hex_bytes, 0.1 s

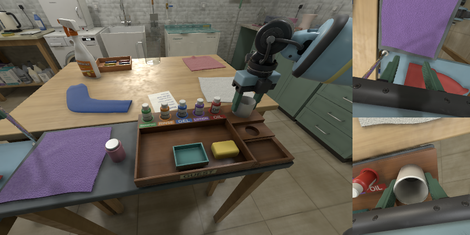R 231 275 360, -1 100 0, 99 1 17, 58. L -388 187 190, 0 100 -1, 16 -1 -99, 49. Base. Head -9 42. Camera 336, 0 67 74, 100 0 0

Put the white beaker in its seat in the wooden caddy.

80080180081B8058005E28008008008008008008E3800800800800800
